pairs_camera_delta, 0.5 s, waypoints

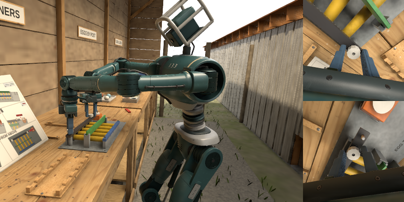R -338 75 1237, -5 98 20, 80 -8 60, 34. L -360 127 979, -6 98 20, 45 20 -87, 34. Base. Camera 421, 6 -98 -20

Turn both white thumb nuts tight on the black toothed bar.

R: position x=+0 y=+0 z=+0 rotation rx=+3.9 ry=-67.0 rz=-13.9 | L: position x=+0 y=+0 z=+0 rotation rx=+4.4 ry=-66.9 rz=-13.6 | base forward=+0 left=+0 turn_left=+0.0
